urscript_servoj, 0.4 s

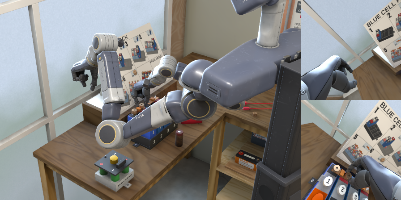R joints -12 45 -37 75 7 -80 32, 554 83 148, 0 0 -100, 96 28 0, 0, tips 5 36 124, 25 59 126, 7 44 70, -10 42 62, -21 40 56. L joints 45 63 -38 96 33 -105 24, 547 334 324, 0 0 -100, -97 -26 0, 14, tips 15 -26 125, 15 -67 125, 6 -44 74, -10 -40 66, -22 -39 59. Torso joints 632. Base. Camera -666 954 1085, 68 -51 -52, -60 -80 1
servoj([-0.2070, 0.7845, -0.6415, 1.3174, 0.1217, -1.3976, 0.5574]) # right
rq_move(254) # right
set_thumb([0.005, 0.036, 0.124]) # right
set_index([0.025, 0.059, 0.126]) # right
set_middle([0.007, 0.044, 0.070]) # right
set_ring([-0.010, 0.042, 0.062]) # right
set_little([-0.021, 0.040, 0.056]) # right
servoj([0.7886, 1.0982, -0.6685, 1.6711, 0.5799, -1.8338, 0.4270]) # left
rq_move(218) # left
set_thumb([0.015, -0.026, 0.125]) # left
set_index([0.015, -0.067, 0.125]) # left
set_middle([0.006, -0.044, 0.074]) # left
set_ring([-0.010, -0.040, 0.066]) # left
set_little([-0.022, -0.039, 0.059]) # left
set_torso([0.632])
set_base([0.000, 0.000, 0.0000])

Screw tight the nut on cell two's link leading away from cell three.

servoj([-0.2095, 0.7838, -0.6428, 1.3167, 0.1213, -1.3975, 0.5600]) # right
rq_move(255) # right
set_thumb([0.018, 0.045, 0.120]) # right
set_index([0.018, 0.048, 0.122]) # right
set_middle([0.007, 0.044, 0.069]) # right
set_little([-0.021, 0.041, 0.055]) # right
set_thumb([0.016, -0.026, 0.125]) # left
set_little([-0.021, -0.039, 0.059]) # left
